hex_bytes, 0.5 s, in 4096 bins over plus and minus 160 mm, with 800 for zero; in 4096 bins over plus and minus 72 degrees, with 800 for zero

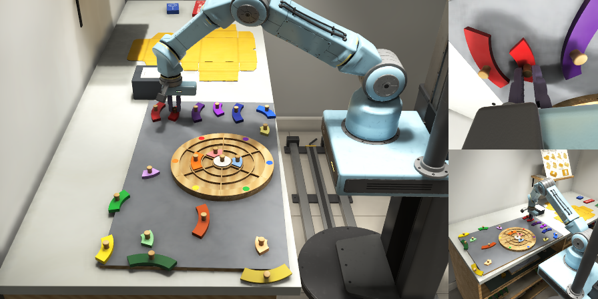R -165 818 1364, -1 100 0, 100 1 -2, 13. Base. Camera 859, 0 58 81, 100 0 0

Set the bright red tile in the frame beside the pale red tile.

7DD81B6AA8018007D3FF8800800800
